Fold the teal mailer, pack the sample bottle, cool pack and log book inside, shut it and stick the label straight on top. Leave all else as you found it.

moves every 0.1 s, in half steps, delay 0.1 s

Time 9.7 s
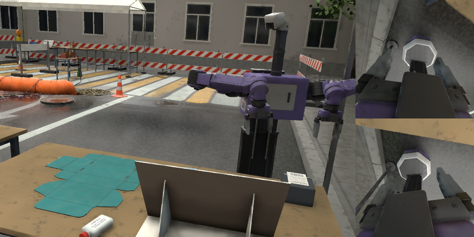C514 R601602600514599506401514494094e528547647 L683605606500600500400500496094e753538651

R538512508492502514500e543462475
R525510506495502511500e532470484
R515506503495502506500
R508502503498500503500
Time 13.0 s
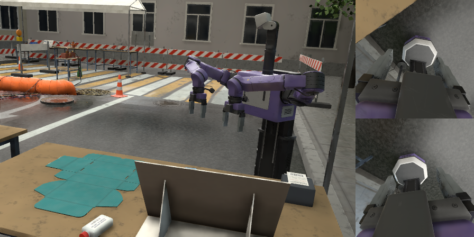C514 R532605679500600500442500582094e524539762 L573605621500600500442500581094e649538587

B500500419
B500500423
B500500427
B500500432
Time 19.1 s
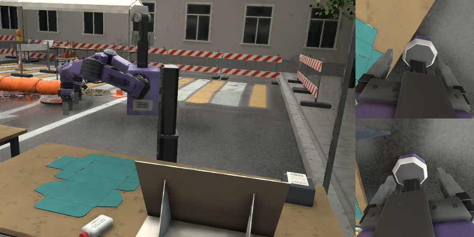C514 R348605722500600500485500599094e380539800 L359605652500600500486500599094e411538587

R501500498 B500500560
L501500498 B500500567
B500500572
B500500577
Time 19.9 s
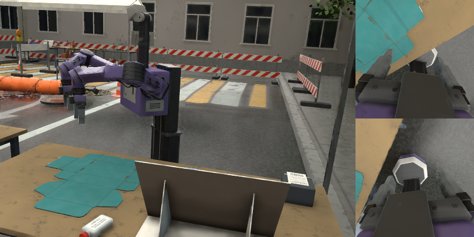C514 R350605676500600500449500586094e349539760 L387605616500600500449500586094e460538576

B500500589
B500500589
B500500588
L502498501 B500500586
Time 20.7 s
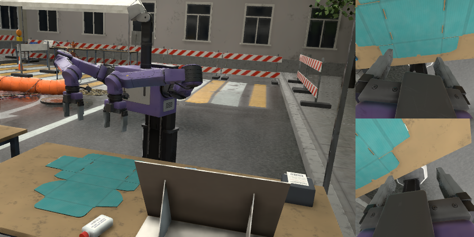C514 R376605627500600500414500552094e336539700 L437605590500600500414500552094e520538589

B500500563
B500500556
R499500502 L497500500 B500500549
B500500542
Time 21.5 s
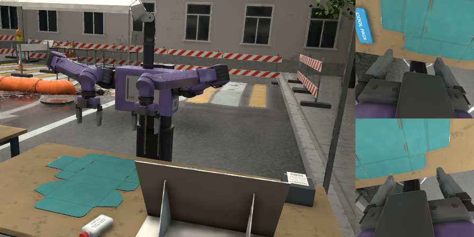C514 R400605606500600500403500526094e342539664 L469605588500600500404500526094e550538610

hold
hold
R500500500
hold
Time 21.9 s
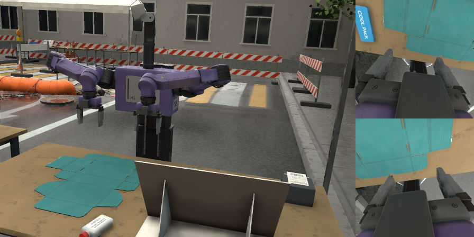C514 R402605605500600500403500524094e342539663 L471605588500600500403500524094e551538611

hold
R486530458 L490524466
R472562417500500497500 L477548431500500503500
R461588384500502497500e525556442 L468570402e451544462
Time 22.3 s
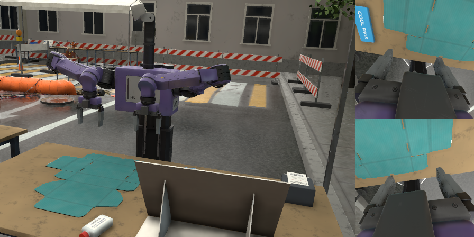C514 R402606603500600500403500524094e342539662 L470605587500600500403500524094e550538610

R460594376498502496500e531564438 L465574395500502503500e446550463
R461592377e539566437 L469574398500502503500e442554465
R462588380497502498500e549566437 L468570402499502504500e438552469
R460588382497502498500e560570435 L468568402e433556473
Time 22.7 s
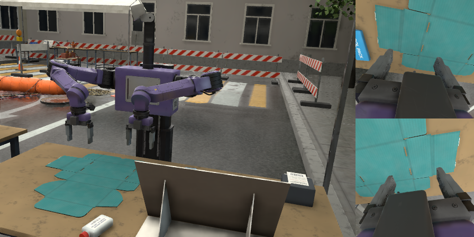C514 R394622582502600500403502525094e348549651 L465618569499600501403499525094e540546604

R464584387e569574437 L467570399499502504500
R475560419497500498500e551550461 L467572396
R487530461 L469568403499500504500
L479546437498500503500
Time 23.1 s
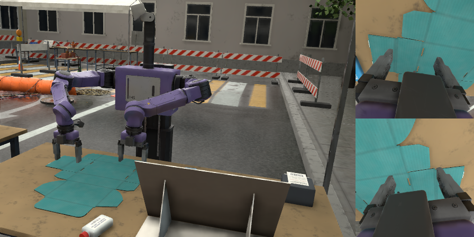C514 R388636563504600500403504526094e359561640 L459631551497600502403497526094e526557599

L489518472
L498502493
hold
hold
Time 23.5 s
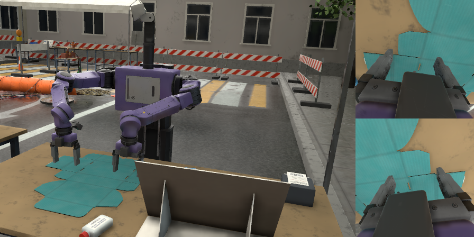C514 R387637562504600499403504525094e360562640 L456637543496600502404495526094e518562598

hold
hold
R500532497 L498532499
R501562496 L498562499
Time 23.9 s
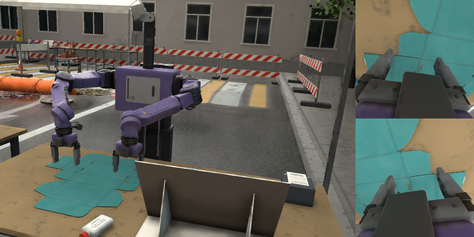C514 R388637561504600499403504525094e360562640 L456637543496600501404495526094e518562598

R501572496 L500572497
R500554497 L500552497
R500538500 L500536500
R500528503 L500528503
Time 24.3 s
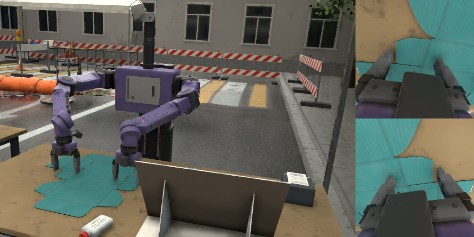C514 R387647561504600499403504525094e362567638 L456647542496600502404495526094e515567599

R500520503 L500520503e499518502
hold
L500508500500498500500
hold
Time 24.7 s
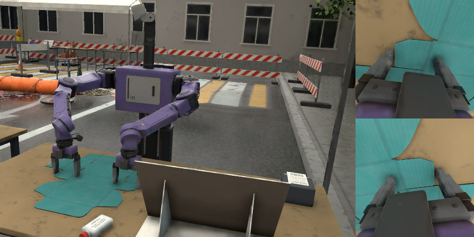C514 R388650561503600498403504525094e363568638 L456650543496600501404496526094e515570599

hold
R500508500 L500504500
R500504500 L497500500
R507502498e498506503 L490500503
R515502496e503510500 L483498503
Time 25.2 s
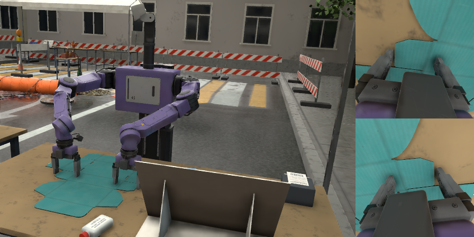C514 R388650561503600499403503525094e364568637 L456650543496600501403496526094e515570599

L483498503
hold
R511500498500498500500 L493498502500500500500
R511498498502498504500 L493496502499500494500
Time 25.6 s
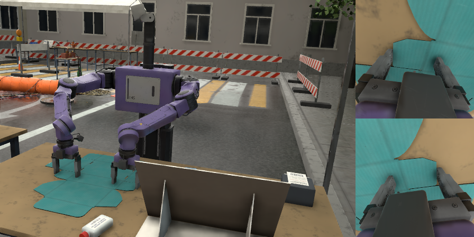C514 R388650560503600499403503526094e364569637 L455650543497600501403497525094e513570599

R511498498503498510500 L492494504497500490500
R511496498503500510500 L490494503497500490500
R510496500503500510500 L490494503497500490500
R511496498501500508500 L490494503499502492500
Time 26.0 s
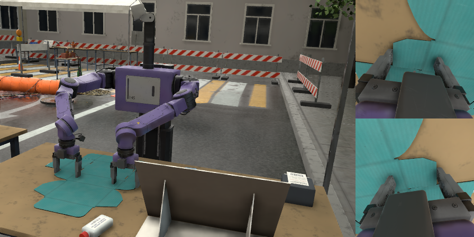C514 R388649560497600500403497525094e366568636 L455649543503600499403503525094e511569599

R511490498500498503500 L489486502500502497500
R514484498499498494500 L488480503502500507500
R515474496498500486500 L486474505504500515500
R518468496496500482500 L484470505504500518500
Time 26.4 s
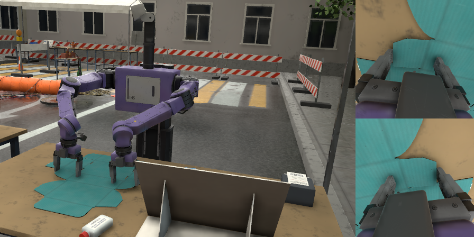C514 R389648560493600501404493525094e367567635 L455648543507600498404508525094e509567599

R522462497495500479500 L480462507505500521500
R525460496495498479500 L477460508506500522500
R522472497496500482500 L480472507
hold
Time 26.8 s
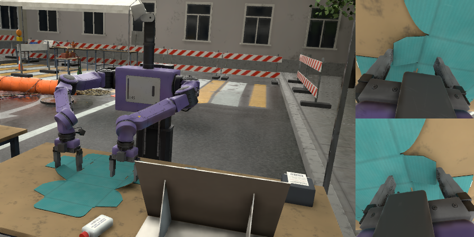C514 R390641560503600499403503525094e364564637 L453641544497600500403497525094e514564599

R511500498499500494500 L490498503
hold
hold
hold
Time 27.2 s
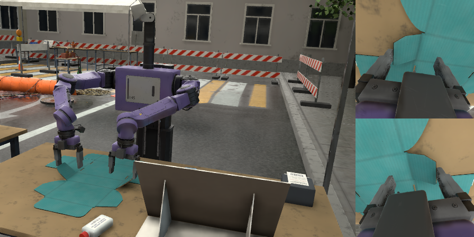C514 R391639560506600498403506525094e363563638 L452639544494600501403494525094e515563599

R511494498497500483500 L490494503505500516500
R517484497494500471500 L488484503509500529500
R521478495490500463500 L482478504510500537500e549516501
R526478495490500463476e465520524 L478478506508500536476e546520502
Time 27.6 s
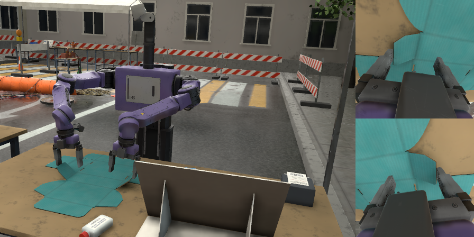C514 R392638560512599497404512525094e361563639 L451638544488599503404487525094e517563598

R525486493494500468500 L478486506507500530500
R529496494496498472460 L478494506508500526460
R524510495497498478500 L479510505507502520469
R524522495497500480482 L478518503508500516472
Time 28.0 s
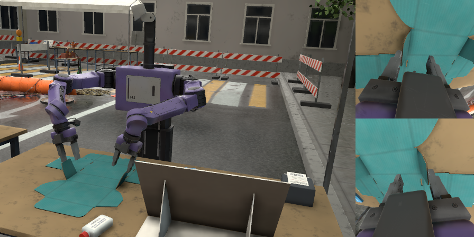C514 R394631559528596491407529524042e356565642 L449631545471595506408470525052e524565599

R529528494499500484500 L474524505507500515500
R537532490499500484500 L464528508505500514500
R550542490499500487500 L453536510503500512500
R554552487498500489500 L447548511505500511500
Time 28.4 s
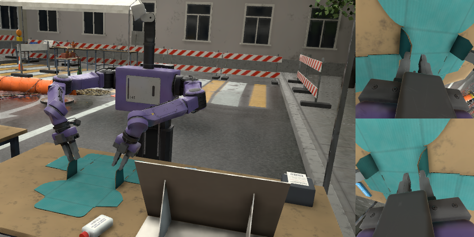C514 R398631558536593489410538523023e356566642 L445631546463592509411462524023e524567599

R551558485498500489500 L448552509505500511500
R545542486497500488500 L456540510503500510500
R534540495 L468540514
R524540498e519532494 L477540508499500504500
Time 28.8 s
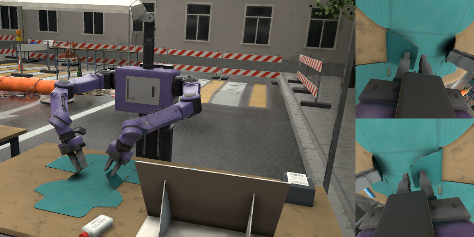C514 R408640555544589489414545523024e360572640 L436640548456589512414454523024e519572599

R512532497e515522493 L488532503
R504516498e506512499 L496516499500500500500
R489480502501500506500e494484501 L511480495499500494500e508492499
R476454505503500512526e485466507 L525452493497500488526
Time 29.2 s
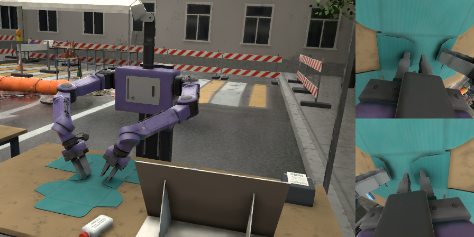C514 R411645555545588488415547522024e363576639 L433645549455588512415453523024e516575599

R464436508505500521500 L534436490494500481500
R463440517507500528540 L540440497493500472540
R468460551509500529540 L553460529494500471540
R472480589507500528526 L567482564493500472522
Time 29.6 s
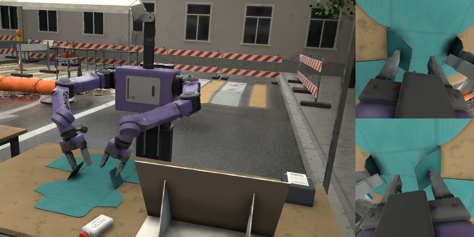C514 R406636556536593490410537523068e360568640 L438636548464593509410463524072e518569599

R477500619507500525500e430456555 L579504595493500475500e591454508
R481512630507498525500e436468557 L581514606493500475500e585462513
R487524632508498526500e449476549 L577524611495500474500e568472515
R493532631508500526500e461476543 L573532610495500474500e558474515
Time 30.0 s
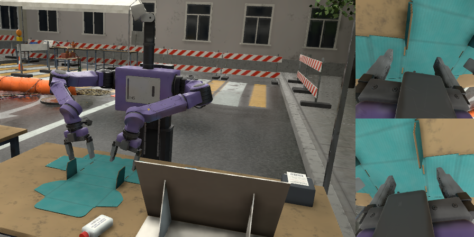C514 R401635574520598494405521525094e349560648 L451635561479598504405479525094e532560600

R498536630506500522500e466482540 L566538613497500478500e548482516
R503536631505500516500e468490541 L562538615499500482500e548486516
R506536631e465498544 L558536617e549496518
R506534624e467504545 L554534612e546502519
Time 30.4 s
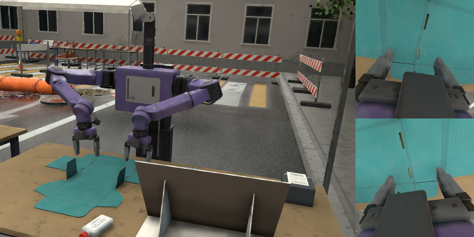C514 R400641597506600497403506525094e342556656 L463641581493600501403493525094e542556603

R504524585e479506532 L536524579
R504512542e488504516
Re498502503 L504504508
R500502500503500500500
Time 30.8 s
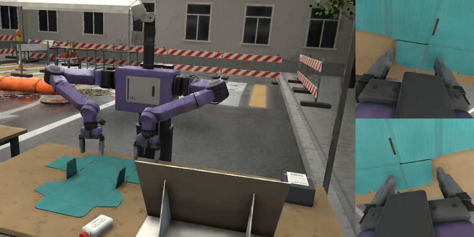C514 R401645614504600498403505525094e338557662 L470645596495600501403495525094e549556605

hold
hold
R502508501 L500508503
R502520501 L500520503
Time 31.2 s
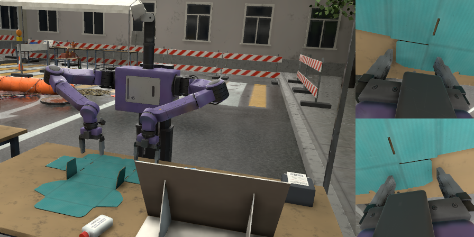C514 R401645614505600499403505525094e338557662 L470645596496600501403495525094e549556605

R502528501 L502528501
R502526501 L500526500
R508516499 L492516504
R517506497 L485508507
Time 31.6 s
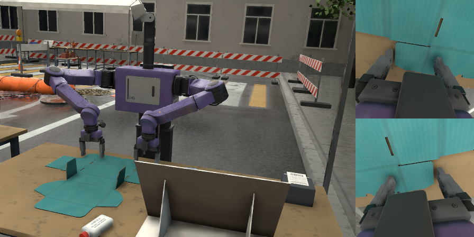C514 R401649614504600499403505525094e338558661 L470649596496600501403495525094e548558605

R517502497 L486500505
R510502497500500500500
R510500497500500503500 L493498500498500499500
R510498497501500506500 L493496502499500494500
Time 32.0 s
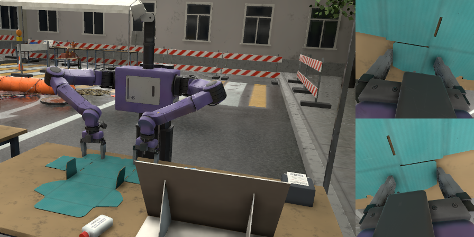C514 R403650614503600499403503525094e340558659 L469650597497600501403497525094e546558604

R508496499502500507500e512496484 L493494502499500492500
R508496499501500508500e512496484 L490494503497500490500
R508496499503500510500 L490494503497500490500
R508494499503498510500 L490492503498500493500e482496494
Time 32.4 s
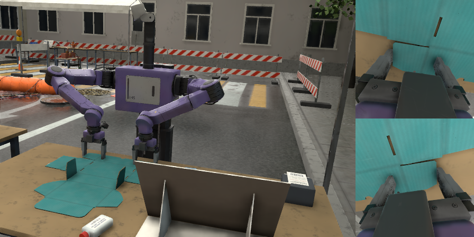C514 R403649614498600500403498526094e342557656 L469650597502600500403502525094e542556603

R510490497502498501500 L490488503500500500500
R511482498498498493500 L488482503501500508500
R514474498495500486500 L486474505504500515500
R517468497495500484500 L484468505504500518500
